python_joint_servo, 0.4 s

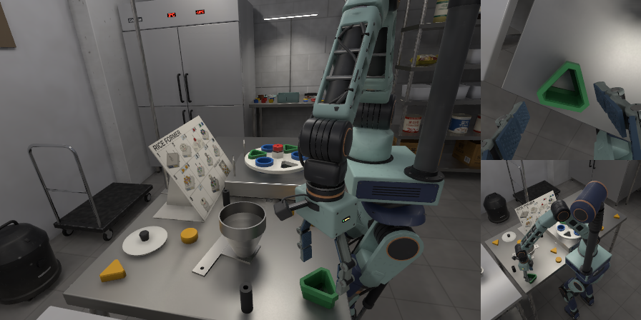R joints -68 31 -1 108 3 44 24, 196 423 91, -5 -4 -100, 65 -76 0, 87. Torso joints 398. Base. Camera 257 839 502, 22 -90 -38, -98 -21 -6
arm.servo_j([-1.183, 0.546, -0.009, 1.882, 0.052, 0.774, 0.424])
arm.gripper.move(0.087)
torso.move(0.398)
base.move(0.000, 0.000, 0.000)

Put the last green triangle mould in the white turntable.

arm.servo_j([-1.200, 0.605, -0.028, 1.901, 0.073, 0.699, 0.392])
